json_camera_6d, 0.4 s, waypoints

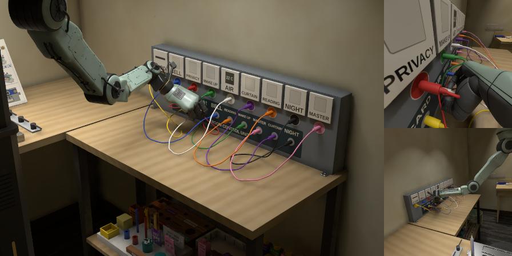R 30 -52 2067, 41 60 69, 69 28 -66, 0, tips 22 42 128, 25 68 130, 8 52 78, -13 50 70. Camera 1620, 0 -92 -39
{"arm": {"position": [0.030, -0.052, 2.067], "rotation": [0.590, -0.750, 0.299, 0.694, 0.281, -0.663], "gripper": 0.000, "thumb": [0.022, 0.042, 0.128], "index": [0.025, 0.068, 0.130], "middle": [0.008, 0.052, 0.078], "ring": [-0.013, 0.050, 0.070]}}

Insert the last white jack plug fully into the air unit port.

{"arm": {"position": [0.023, -0.050, 2.061], "rotation": [0.592, -0.745, 0.308, 0.697, 0.280, -0.660], "gripper": 0.000, "thumb": [0.026, 0.067, 0.114], "index": [0.030, 0.044, 0.115], "middle": [0.008, 0.054, 0.076], "ring": [-0.014, 0.052, 0.067]}}
